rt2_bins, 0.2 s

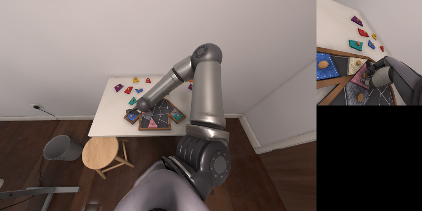R 445 -221 34, 0 0 -100, 82 -57 0, 5, tips 13 26 105, 13 52 106, 6 37 56, -8 35 50. Base. Head -40 55. Camera 106 -48 602, 43 -36 -82, -64 -77 0

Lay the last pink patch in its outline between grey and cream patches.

0 133 128 141 128 128 128 219 128 125 128 127 130 128 128 128 128 128 128 128 128 128 128 128 128
